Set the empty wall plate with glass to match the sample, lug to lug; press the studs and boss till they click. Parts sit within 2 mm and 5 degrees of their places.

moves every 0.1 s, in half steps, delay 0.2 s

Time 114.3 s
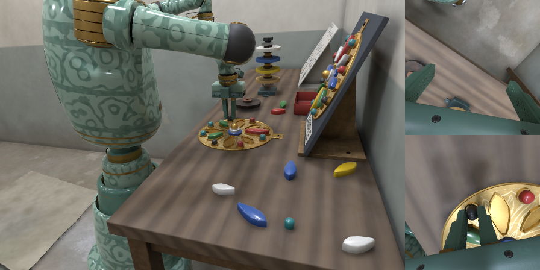C525 R516597494500600500593499463017e517525424 L501550575500600500495500600110e444503620

R499510498
R499514498
R499516498
R499514498
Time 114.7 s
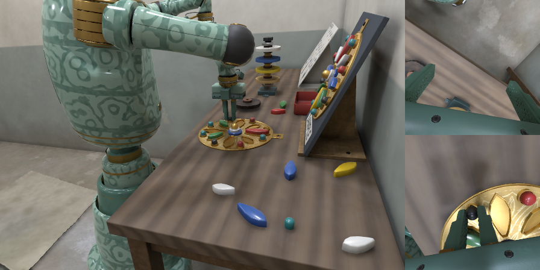C525 R516598494501600500593499463017e516525424 L500549575500600500495500600110e444503620

R499510498
R499504498
R499500498
R499496498
R499494498
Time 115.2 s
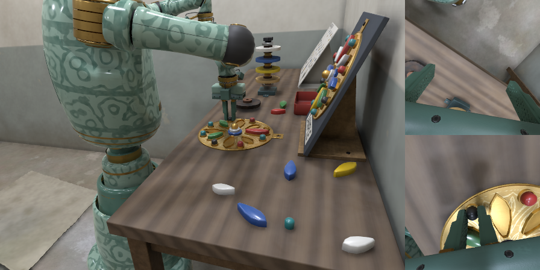C525 R516599494501600500593499463017e516526424 L501550575500600500495500600110e444503620

hold
hold
R499498498
R499498498500500500500
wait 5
